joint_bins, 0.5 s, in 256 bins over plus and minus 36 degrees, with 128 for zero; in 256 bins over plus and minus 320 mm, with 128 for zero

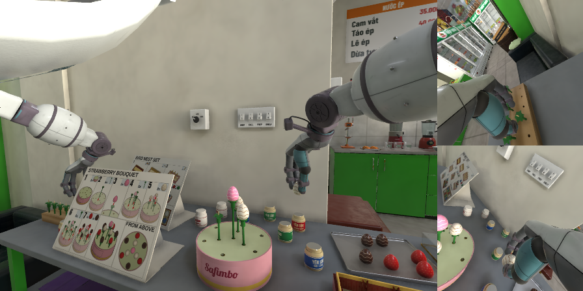R joints 109 65 -106 111 68 -43 30, 693 -282 237, 2 0 -100, 91 42 2, 22, tips 22 36 153, 33 77 154, 9 78 155. L joints 109 58 -123 73 74 -90 121, 663 659 130, -16 -5 -99, 26 -96 1, 31, tips 21 -32 153, 34 -84 155, 9 -84 155. Torso joints 532. Base. Camera 34 -296 417, 92 37 -9, 37 -93 -2

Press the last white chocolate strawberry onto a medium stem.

137 114 136 165 111 101 172 14 128 128 128 128 128 128 128 128 128 127 128 128 128 128 128 128 67 128 128 128 128 128 128 128 128 128 128 128 128 128
